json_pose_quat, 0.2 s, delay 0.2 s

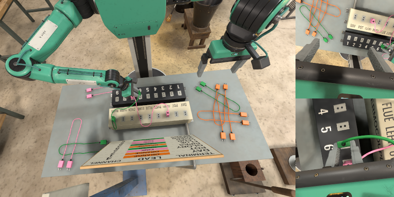R 419 -34 89, 1 50 -86, 100 -3 0, 24. L 545 278 416, 0 0 -100, 0 -100 0, 110. Camera 818 36 818, -44 -2 -90, 9 99 -7
{"right": {"position": [0.419, -0.034, 0.089], "rotation": [0.182, -0.692, -0.673, -0.187], "gripper": 0.024}, "left": {"position": [0.545, 0.278, 0.416], "rotation": [0.000, 1.000, 0.000, -0.001], "gripper": 0.110}}

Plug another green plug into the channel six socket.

{"right": {"position": [0.420, -0.035, 0.079], "rotation": [0.182, -0.693, -0.672, -0.187], "gripper": 0.000}, "left": {"position": [0.544, 0.278, 0.416]}}
